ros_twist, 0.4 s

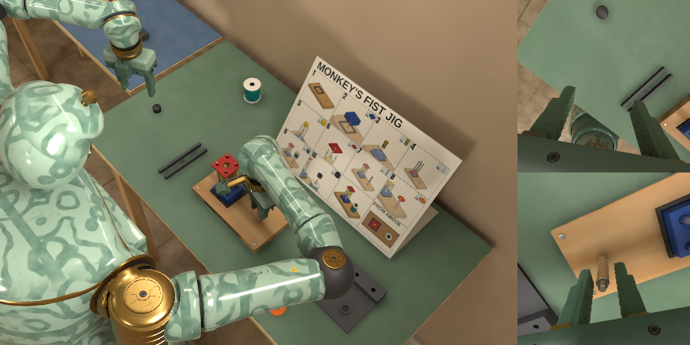R 432 -113 77, -1 -1 -100, 19 98 -1, 25. L 400 292 199, 0 0 -100, 48 -88 0, 62. Base. Camera -4 -572 1158, 39 41 -83, 73 -68 1

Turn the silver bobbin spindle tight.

right_twist: {linear: {x: -0.001, y: 0.001, z: -0.001}, angular: {x: 0.01, y: 0.02, z: 2.06}}
right_gripper: {position: 0.025}
left_twist: {linear: {x: 0.000, y: 0.000, z: 0.000}, angular: {x: 0.00, y: 0.00, z: 0.00}}
left_gripper: {position: 0.063}
cmd_vel: {linear: {x: 0.000, y: 0.000}, angular: {z: 0.000}}
